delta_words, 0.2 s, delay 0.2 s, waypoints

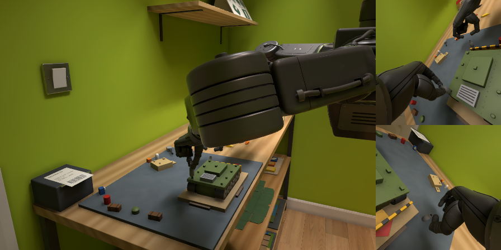R 75 345 883, -9 100 2, -97 -9 21, 12, tips 14 22 90, 14 57 92, 5 36 63, -8 34 56, -18 33 50. L 5 303 677, -5 100 7, 53 8 -84, 0, tips 13 -31 104, 14 -47 105, 5 -37 53, -8 -35 48, -18 -34 44. Base. Camera 411, 0 27 96, 100 2 0

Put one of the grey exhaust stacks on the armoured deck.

R near 1 tipaway 0 close 1t500500500i500500500m500500500r500500500l500500500 L away 2 tipaway 0t501489496i502511496m500501501r499499499l500499499 B501500500
